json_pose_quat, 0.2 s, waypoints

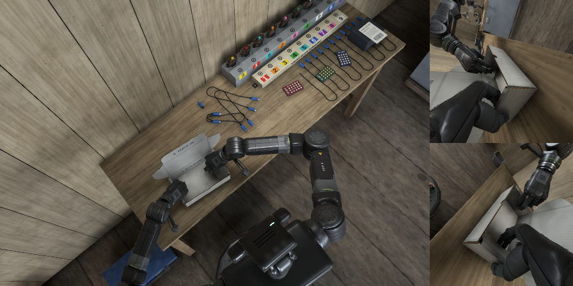R 491 -77 42, 30 -16 -94, 6 99 -15, 40, tips 15 19 124, 23 75 126, 6 73 126, -10 41 66, -21 39 59. L 497 127 45, 56 0 -83, -1 100 -1, 3, tips 16 -34 124, 26 -52 124, 6 -52 124, -10 -43 56, -22 -42 51. Base. Camera 9 97 1484, 37 -14 -92, -54 -84 -9
{"right": {"position": [0.491, -0.077, 0.042], "rotation": [0.154, 0.019, 0.985, -0.081], "gripper": 0.040, "thumb": [0.015, 0.019, 0.124], "index": [0.023, 0.075, 0.126], "middle": [0.006, 0.073, 0.126], "ring": [-0.010, 0.041, 0.066], "little": [-0.021, 0.039, 0.059]}, "left": {"position": [0.497, 0.127, 0.045], "rotation": [0.293, -0.007, 0.956, -0.002], "gripper": 0.003, "thumb": [0.016, -0.034, 0.124], "index": [0.026, -0.052, 0.124], "middle": [0.006, -0.052, 0.124], "ring": [-0.010, -0.043, 0.056], "little": [-0.022, -0.042, 0.051]}, "base": [0.000, 0.000, 0.000]}

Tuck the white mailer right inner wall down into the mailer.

{"right": {"position": [0.491, -0.080, 0.043], "rotation": [0.153, 0.021, 0.983, -0.095], "gripper": 0.006, "thumb": [0.017, 0.047, 0.116], "index": [0.022, 0.062, 0.123], "middle": [0.006, 0.060, 0.121], "ring": [-0.010, 0.041, 0.063], "little": [-0.021, 0.039, 0.056]}, "left": {"position": [0.498, 0.127, 0.045], "rotation": [0.292, -0.008, 0.956, -0.001], "gripper": 0.000, "thumb": [0.023, -0.073, 0.103], "index": [0.019, -0.035, 0.116], "middle": [0.004, -0.031, 0.110], "ring": [-0.010, -0.044, 0.055], "little": [-0.021, -0.041, 0.051]}}
